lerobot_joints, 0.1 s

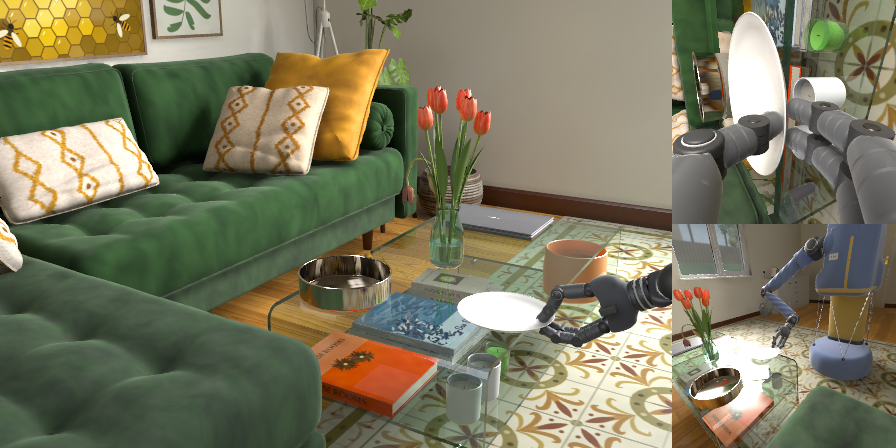R joints 25 56 -95 122 65 -46 -144, 579 -272 18, 86 0 -51, -51 0 -86, 0, tips 0 -11 177, 15 11 178, -15 11 179. Torso joints 391. Camera 210 1015 627, 54 -78 -30, -82 -57 -2
{"j1.pos": 25.0, "j2.pos": 56.2, "j3.pos": -95.5, "j4.pos": 121.7, "j5.pos": 65.4, "j6.pos": -46.1, "j7.pos": -143.7, "grip.pos": 0, "thumb_x.pos": 0.0, "thumb_y.pos": -11.3, "thumb_z.pos": 176.8, "index_x.pos": 15.2, "index_y.pos": 10.9, "index_z.pos": 178.2, "middle_x.pos": -15.2, "middle_y.pos": 11.0, "middle_z.pos": 178.5, "t1.pos": 391.1}

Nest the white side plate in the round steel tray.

{"j1.pos": 25.0, "j2.pos": 56.2, "j3.pos": -95.5, "j4.pos": 121.7, "j5.pos": 65.4, "j6.pos": -46.1, "j7.pos": -143.7, "grip.pos": 0, "thumb_x.pos": 0.0, "thumb_y.pos": 8.7, "thumb_z.pos": 166.8, "index_x.pos": 15.2, "index_y.pos": -4.1, "index_z.pos": 171.2, "middle_x.pos": -15.2, "middle_y.pos": -4.8, "middle_z.pos": 171.3, "t1.pos": 391.1}
